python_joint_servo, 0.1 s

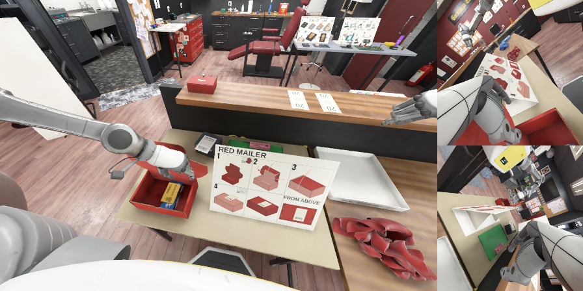R joints 74 91 -84 69 -27 82 51, 598 -485 357, 38 16 -91, -28 96 6, 22, tips 14 24 134, 16 78 135, 7 47 81, -11 43 72. L joints 93 88 -124 135 -66 14 126, 366 190 195, 8 -7 -99, -14 99 -8, 38, tips 12 -11 134, 16 -85 136, 7 -47 80, -11 -44 71. Torso joints 733. Base. Head 10 48. Camera 132 13 660, 66 12 -75, 17 -98 0
right.servo_j([1.291, 1.580, -1.469, 1.198, -0.465, 1.423, 0.891])
right.gripper.move(0.022)
right.move_thumb(0.014, 0.024, 0.134)
right.move_index(0.016, 0.078, 0.135)
right.move_middle(0.007, 0.047, 0.081)
right.move_ring(-0.011, 0.043, 0.072)
left.servo_j([1.630, 1.544, -2.169, 2.354, -1.146, 0.245, 2.200])
left.gripper.move(0.038)
left.move_thumb(0.012, -0.011, 0.134)
left.move_index(0.016, -0.085, 0.136)
left.move_middle(0.007, -0.047, 0.080)
left.move_ring(-0.011, -0.044, 0.071)
torso.move(0.733)
base.move(0.000, 0.000, 0.000)
head.move(0.175, 0.838)

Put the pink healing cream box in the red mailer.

right.servo_j([1.292, 1.580, -1.469, 1.196, -0.465, 1.425, 0.891])
right.move_ring(-0.011, 0.043, 0.071)
left.servo_j([1.772, 1.490, -2.167, 2.362, -1.141, 0.238, 2.430])
left.gripper.move(0.029)
left.move_thumb(0.014, -0.020, 0.134)
left.move_index(0.016, -0.081, 0.135)
